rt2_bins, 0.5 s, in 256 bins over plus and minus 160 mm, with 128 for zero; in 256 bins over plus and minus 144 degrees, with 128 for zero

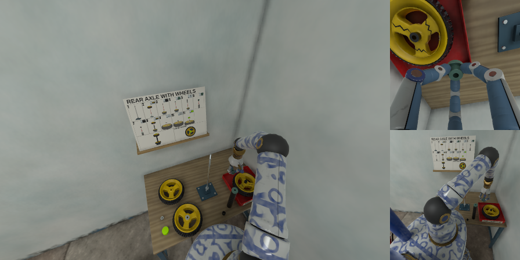R 589 -107 760, -1 0 -100, 38 92 0, 20, tips 0 -17 146, 16 10 147, -16 9 146. Base. Camera 26 151 1572, 78 0 -63, 0 -100 0

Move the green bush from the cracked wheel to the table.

0 154 203 94 128 128 128 246 128 128 128 127 127 128 128 128 128 128 128 128
